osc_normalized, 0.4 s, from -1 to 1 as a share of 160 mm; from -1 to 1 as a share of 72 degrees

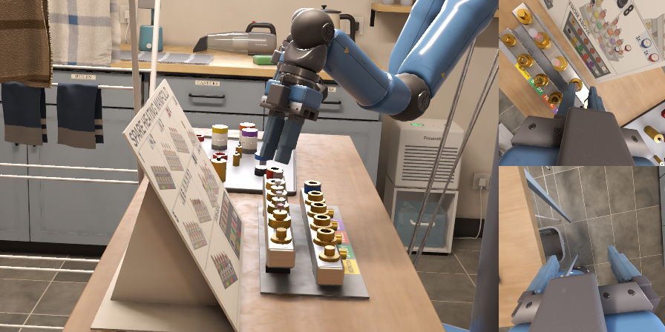R 518 -323 953, 34 0 -94, 0 -100 0, 94. L 535 644 1009, 24 25 -94, 70 -71 -1, 26. Base. Camera 576 1923 1338, 0 -96 -27, -100 -2 5

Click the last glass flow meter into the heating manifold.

[0.000, 0.000, 0.000, 0.000, 0.000, 0.000, -1.00, 0.168, -0.477, 0.016, 0.001, -0.002, -0.105, 0.27, 0.000, 0.000, 0.000]
